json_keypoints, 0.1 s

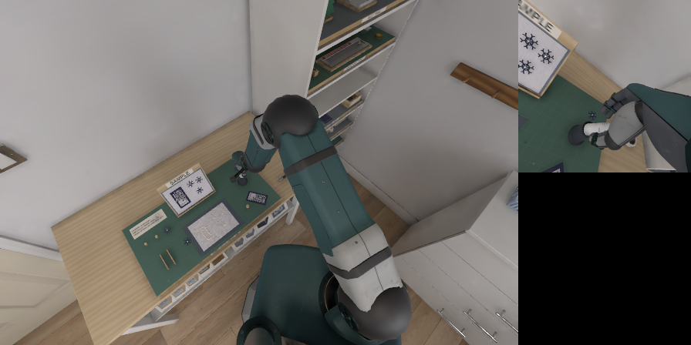R 468 394 135, 0 0 -100, 74 67 0, 42, tips 15 18 124, 21 75 125, 4 75 126. Base. Camera 5 190 971, 49 13 -87, 25 -97 0
{"arm": {"points": [468.4, 394.2, 254.7, 445.3, 373.3, 134.6, 491.4, 415.4, 134.7], "thumb": [14.8, 17.8, 124.2], "index": [20.8, 75.3, 125.4], "middle": [3.7, 75.1, 125.6]}, "base": [0.0, 0.0, 0.000]}

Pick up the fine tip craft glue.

{"arm": {"points": [468.5, 394.4, 281.5, 445.4, 373.5, 161.5, 491.4, 415.6, 161.5], "thumb": [14.8, 17.4, 124.2], "index": [20.8, 75.2, 125.4], "middle": [3.7, 74.9, 125.7]}}
